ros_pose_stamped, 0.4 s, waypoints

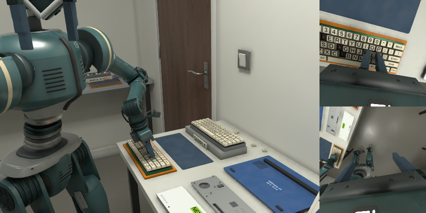R 330 -254 552, 0 0 -100, 0 -100 0, 110. L 247 260 45, 19 20 -96, 71 -70 0, 16. Base. Camera 751 -693 599, -41 86 -32, 91 41 -6
right_pose: {position: {x: 0.3298, y: -0.2539, z: 0.5516}, orientation: {x: -1.000, y: 0.000, z: 0.000, w: 0.000}}
right_gripper: {position: 0.1100}
left_pose: {position: {x: 0.2467, y: 0.2599, z: 0.0449}, orientation: {x: -0.914, y: -0.382, z: -0.128, w: 0.054}}
left_gripper: {position: 0.0164}
base: {forward: 0.0000, left: 0.0000, turn_left: 0.000}

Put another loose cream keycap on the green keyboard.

right_pose: {position: {x: 0.3298, y: -0.2539, z: 0.5513}, orientation: {x: -1.000, y: 0.000, z: 0.000, w: 0.000}}
left_pose: {position: {x: 0.2472, y: 0.2602, z: 0.0450}, orientation: {x: -0.913, y: -0.383, z: -0.128, w: 0.054}}
left_gripper: {position: 0.0314}
base: {forward: 0.0001, left: 0.0000, turn_left: 0.000}
